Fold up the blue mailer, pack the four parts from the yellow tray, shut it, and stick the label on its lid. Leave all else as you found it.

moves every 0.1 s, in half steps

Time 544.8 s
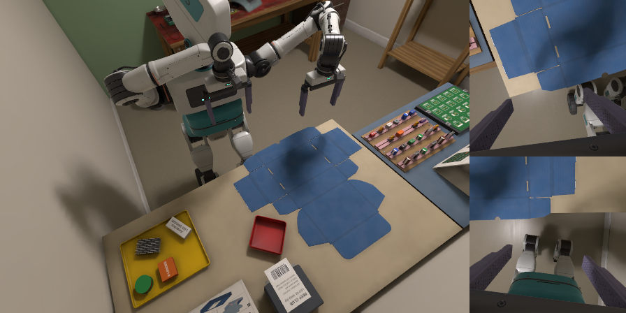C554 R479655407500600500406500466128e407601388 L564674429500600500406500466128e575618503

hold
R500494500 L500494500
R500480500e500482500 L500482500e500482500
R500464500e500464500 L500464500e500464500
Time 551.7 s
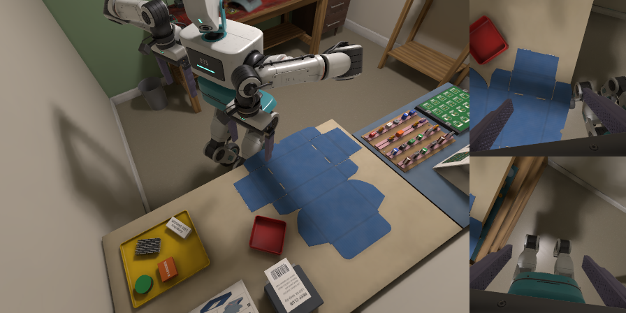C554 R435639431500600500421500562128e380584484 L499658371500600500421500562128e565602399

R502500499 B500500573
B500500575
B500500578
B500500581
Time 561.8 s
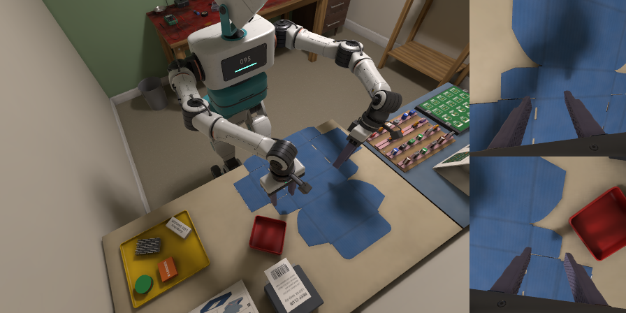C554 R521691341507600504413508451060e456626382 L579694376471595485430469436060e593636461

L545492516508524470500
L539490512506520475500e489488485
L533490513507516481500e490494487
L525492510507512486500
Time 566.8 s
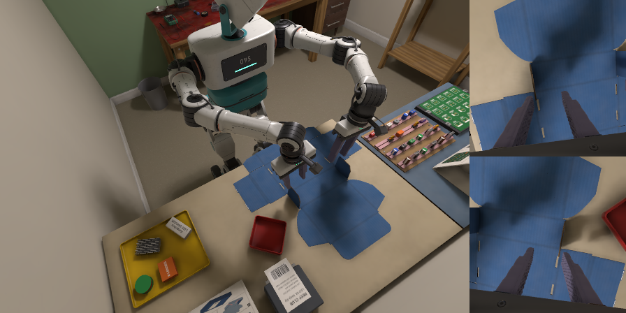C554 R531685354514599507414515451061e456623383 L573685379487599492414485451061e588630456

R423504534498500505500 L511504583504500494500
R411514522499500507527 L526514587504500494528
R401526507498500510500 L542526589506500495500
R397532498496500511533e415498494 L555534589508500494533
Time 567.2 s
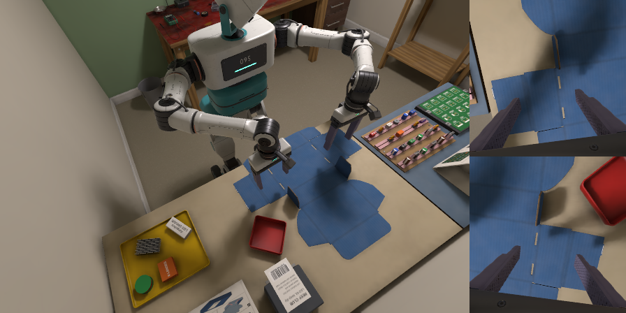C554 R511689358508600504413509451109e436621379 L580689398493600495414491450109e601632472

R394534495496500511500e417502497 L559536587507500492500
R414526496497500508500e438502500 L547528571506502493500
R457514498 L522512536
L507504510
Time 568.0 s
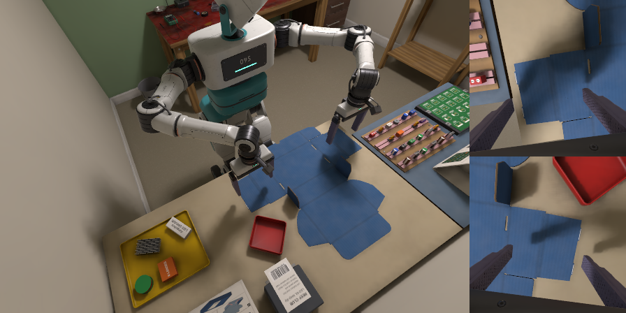C554 R497696357504600502413504451126e423621379 L588696409496600498413496451126e607635484

R499570498 L501570497
R499558498 L502558499
R504534503 L496534497
R510514506 L488514494
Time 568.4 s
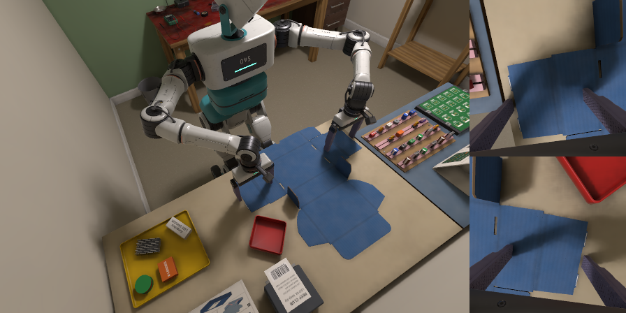C554 R497706357503600501413503451127e424627378 L588706409498600498413497451127e607639484

R513500509 L485502492
R513482509 L486484493499500503500
R503480501 L496480497
R495500498 L504500503
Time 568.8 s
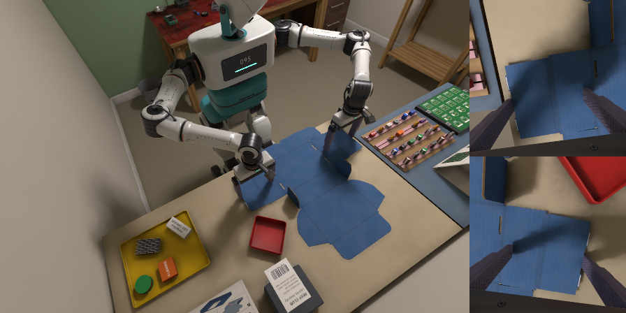C554 R498704358503600501413503451126e425626378 L587704409498600498413497451126e606638483

R495520498 L504520503
R503516501 L497516499
R511498504 L490498494
R512484506 L490484494498500505500
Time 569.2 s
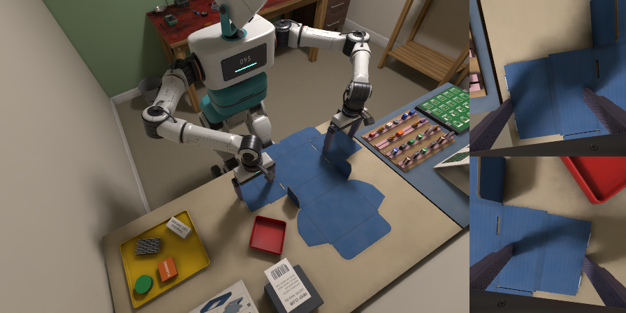C554 R498706358503600502413503451127e425627378 L587706409498600499413497451127e606639483

R509464505504500494500 L493464494495500509500
R510444506507500488500 L490444494493500512500
R515432508510500480500 L482432491489500519500
R523418511514500473500e468482506 L476418487485500525500
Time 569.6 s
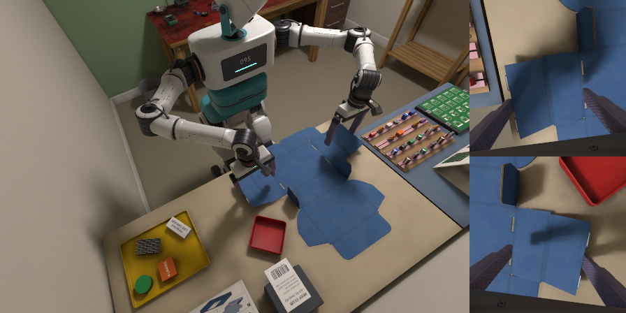C554 R500694359513599507414514452127e421624379 L585694408487599493414486451127e607637485

R533408518518498472500e477480507 L469408481482500528500
R542406524516498473500 L458408476484500527500
R551414529515500475500 L448414469486502527500
R558426534513500476500 L439424465487502524500e493482486
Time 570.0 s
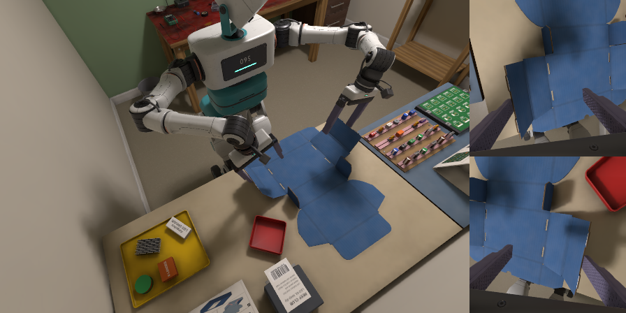C554 R509675364531594518419535454127e418621380 L576675402469593483419464454126e608633486

R540456523 L460456477
R494506496497500504500 L509506505502500495500
R458540476492500515488 L543540526508500485489
R446544475491500518500 L548544532509500482500
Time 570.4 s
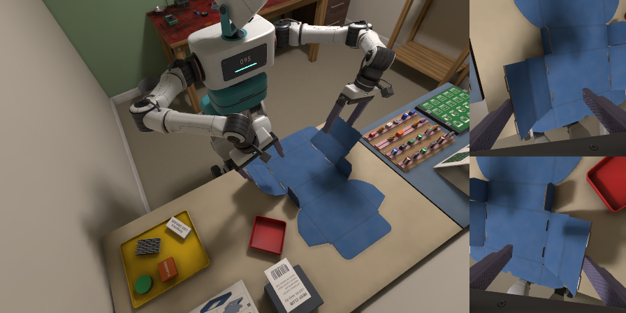C554 R506677363527595515417531453126e419621380 L579677404473595485417469453126e608632486

R448536478491500518477 L542538533509500482478
R450532479490500516500 L542534533510500484500
R451530499490500516464e480492505 L527530543510500484460
R450522539492500515500e465488510 L492520563508500485473
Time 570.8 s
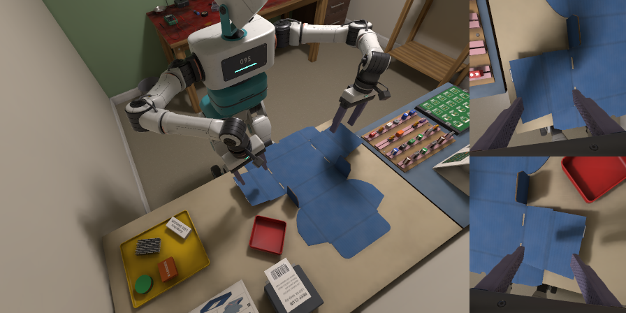C554 R495684362515598508415518451085e415621380 L585684413485598491414482451084e609633490

R458516571493500512487e465490510 L459514572506500488481
R480518585496500511500e483492506 L439518558505500491500
R504526584497500508488 L426526540506500493489
R518530584497500508500 L416532529506500495500
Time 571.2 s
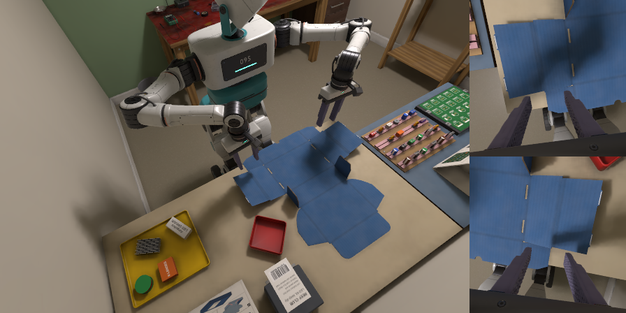C554 R493689379509600504413510451060e411619382 L571689424492600494413490451060e610633495

R518526571 L430526520505500496500
R511514537501500502500 L463512511
hold
L500500500
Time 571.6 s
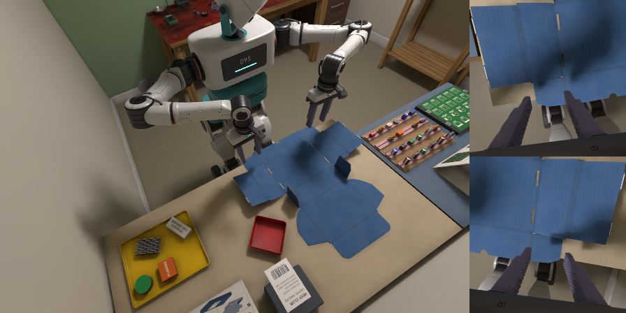C554 R495691387507600504413508451060e415618381 L564691426494600496413493451060e609634491

hold
R498518501 L500520500
R496560502 L496560502
R497582504e499522494 L495580504e503528505
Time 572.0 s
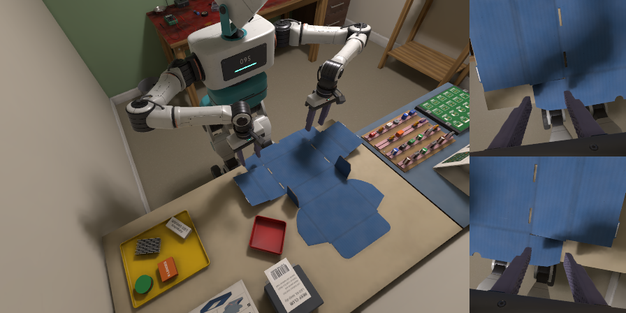C554 R494700387507600504413508451060e415621380 L564700427493600496413492451060e610637492

R499566503e506522495 L497566504
R504536503 L497538499
R509516505 L490516494
R512502506 L488504493
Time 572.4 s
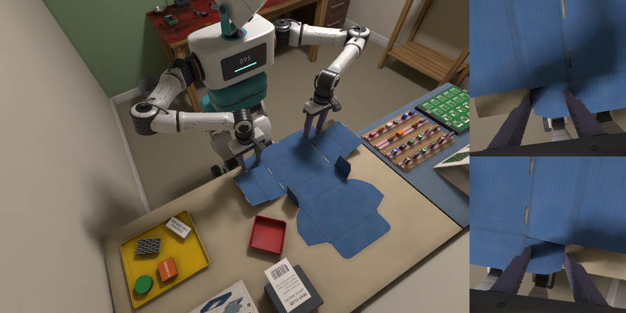C554 R494706387506600503413507451061e417624379 L563706427494600496413493451061e609639491

R512494506 L488494493
R508482503 L493484494
R511470504 L490472494
R514466507 L487464491
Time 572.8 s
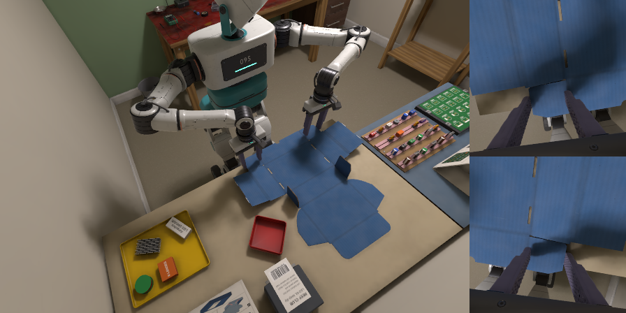C554 R495702388506600503413507451061e417623379 L562703426495600497413494451062e609638490

R519464511 L481462489
R524460513 L476462487
R531460519 L468460484
R539464521 L460464477
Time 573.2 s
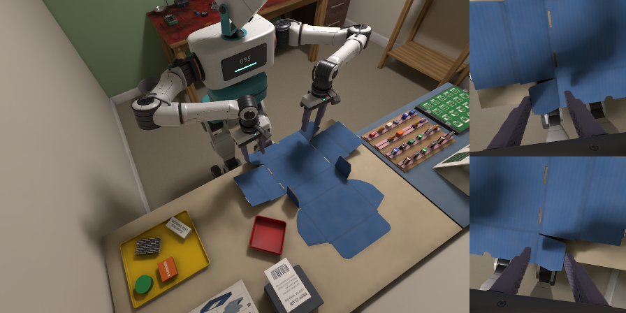C554 R498695390505600503413506451061e421619380 L559695424495600497413494450062e608635486

R549470528 L451472472498500505500
R554482530505498491491 L446482470495500509490
R554496530508498485500e520500500 L445496468492500515500
R549510528512500479475 L449510471488502521475
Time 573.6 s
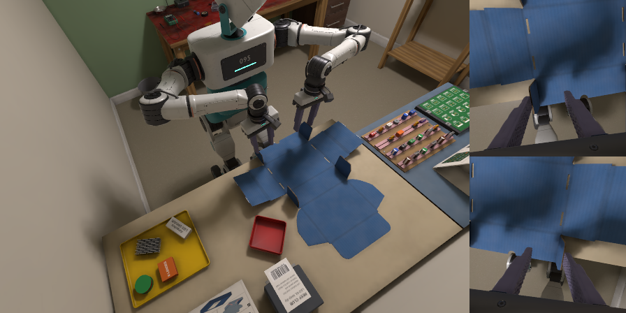C554 R509688396511599506414512451045e428616380 L548688418490599493414488451060e604632478

R542526524515500475500 L458526476486502527500
R535536519517498474495 L464542480485500529476
R529548515517498474500 L469550481485500529500e515546537
R530542517517500470500 L469544481483500530500e514544540
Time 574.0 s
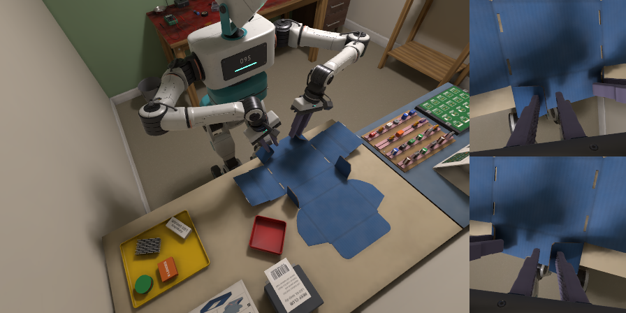C554 R517695400529594517418534453030e424623378 L540696413470594483418466453030e606640482

R523544516515500471500 L476542487484500527500e513544542
R516542510510500480500 L485542492489500519500e508538531
R511528504502500495500 L492526493496500506500
R497500499495500509500 L503500501505500491500
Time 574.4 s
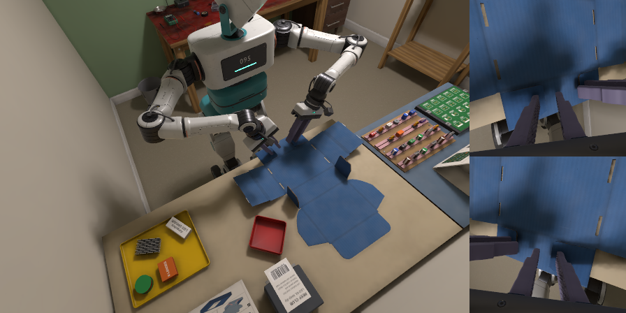C554 R520702402539590521422544455030e419632378 L538702412462590478422456456030e608647488

R482466491489500523500 L516466510512500479500
R466432480483500530504 L534432520517500470504
R454418473481500531500 L544418528519500469500
R458436476486500527500 L542436524517500474500
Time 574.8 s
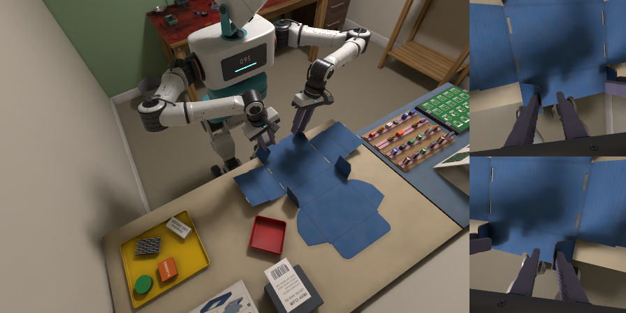C554 R513690398521597512416525452030e425621379 L544690416479597487416475452034e606636481

R478468486492500515500e511464508 L524468513508500485500
hold
hold
R500500500
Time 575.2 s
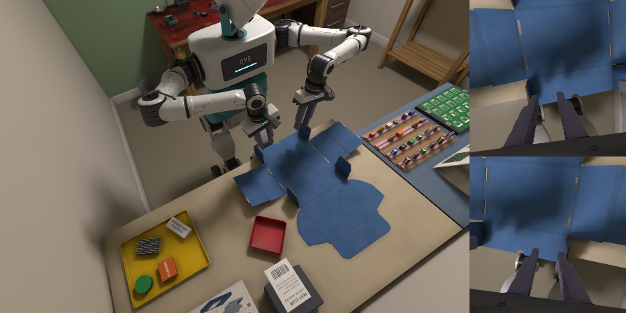C554 R511686397515598508414517451034e426616380 L547686417485598491414483451034e605633480

hold
hold
hold
R475492485499514503519 L523488478506500490540
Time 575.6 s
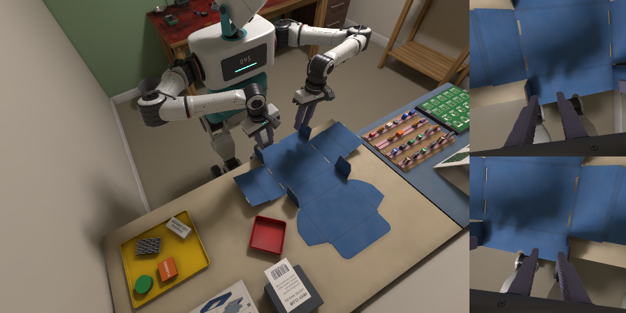C554 R510686396515599508414517452034e426616380 L548686417486599492414484451034e605633480

R453484476500534504529 L542480454511500481540
R462488480505562502500 L524496433510500484540
R484496494508586498533 L500522420506500488540
R498498501509596496500e478480510 L488538415503500492540
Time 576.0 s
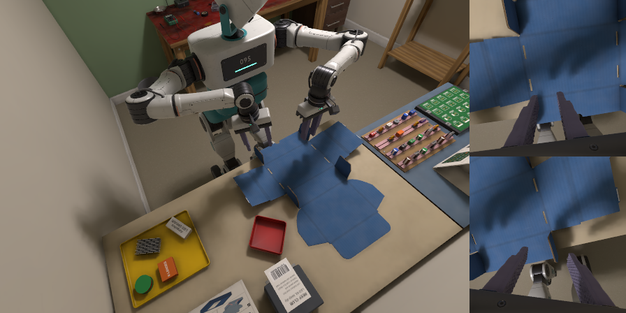C554 R504684393518598504402517502072e418615381 L551687402496600499413496451039e597630467

R496500502509598496510 L483540413502500495540
R496498500509598496500 L483542417500500496540
R496500500508598494508 L485548427500500496540
R494504501508594494500e497480508 L491564453498500496540
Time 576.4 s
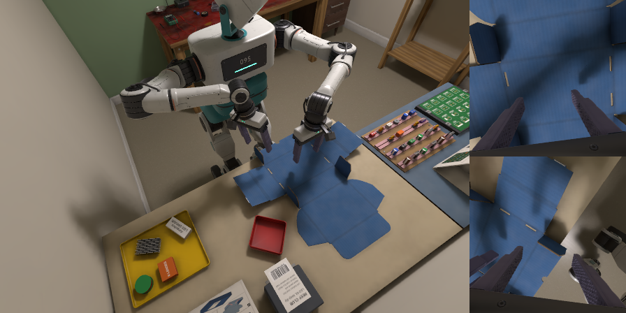C554 R503684393521598495429519568090e415610383 L548697386499600501413500451097e584633453

R494514501507582497500 L497574479496500497540
R498544501505550497500 L500566496497500499521
R500568500 L499546498
R499550498 L499522498
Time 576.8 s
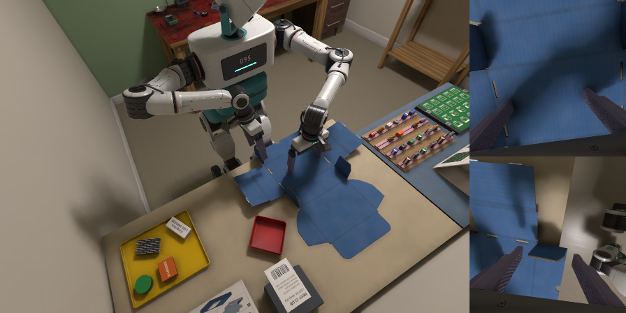C554 R502693394521598492453517587090e416611383 L548706385500600500413500451128e582638451

L499522498
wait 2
R501502497
R503502496
R506502490
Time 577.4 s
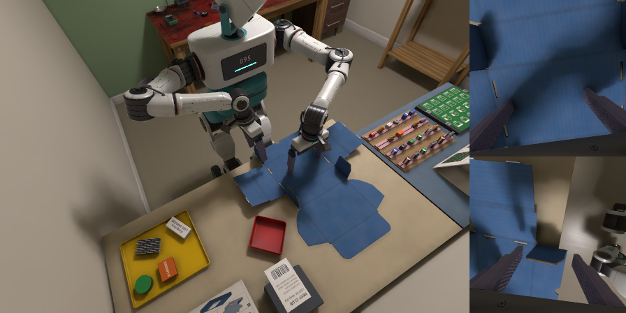C554 R502694393521597492453517587090e417612382 L548706385500600500413500451128e582638451

R509500482
R514492478501500502500
R516484477
R515480475503500501500e511488504
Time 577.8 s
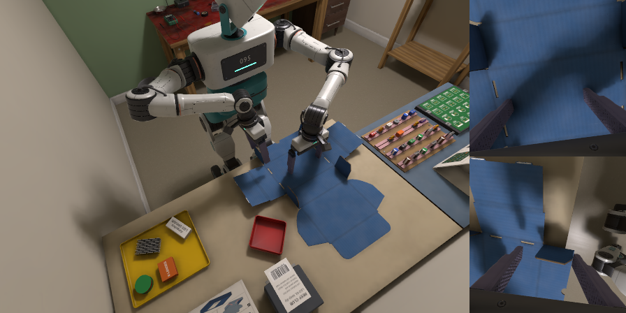C554 R505692390520598492453516587090e419612382 L548706385500600500413500451128e582638451

R517478470504500503500
R521478461504500503500
R525480455505500502500
R530484446505500502500
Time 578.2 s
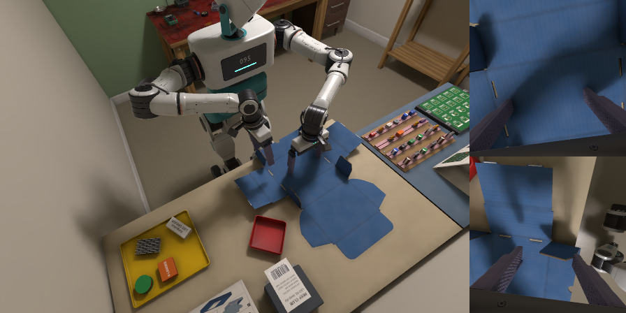C554 R508687383518598497452511587091e422611382 L548706384500600499413500450128e582638451

R537492438503498501500
R539506433503500501500
R536522432504500503500
R532538436502500504500
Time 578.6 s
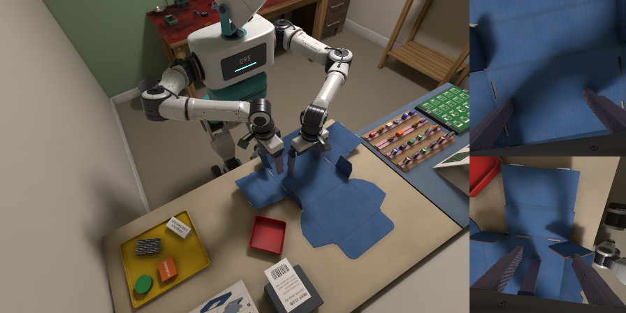C554 R516685372515599503451504587090e432614381 L548706384501600499413500450128e582638451

R527548445501500502500
R514544469
R503536488
R496530497494498501500
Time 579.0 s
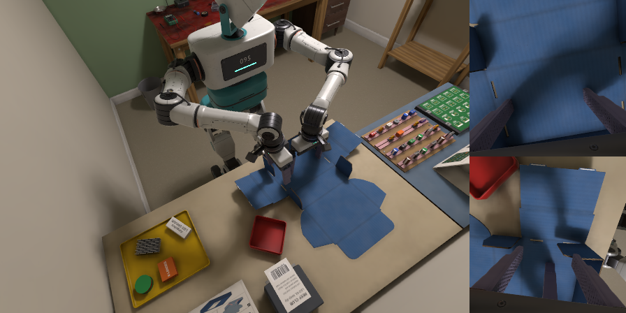C554 R520687364515599506452502587089e438617380 L548706384501600499413500450128e582638451

hold
R495528498
R499528494 L499526503
R501528488 L499530503
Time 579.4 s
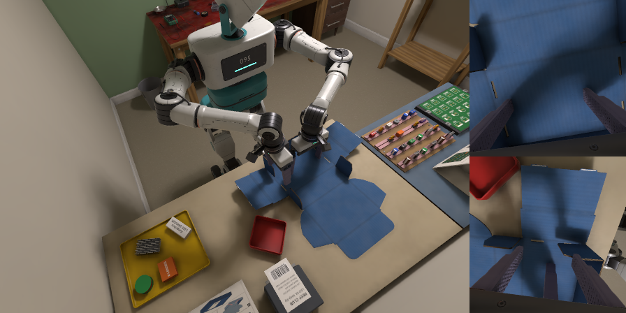C554 R520688364514599505451502587089e438617380 L548706384501600499413500450128e582638451

R505526487
R505524487
R504522489
hold
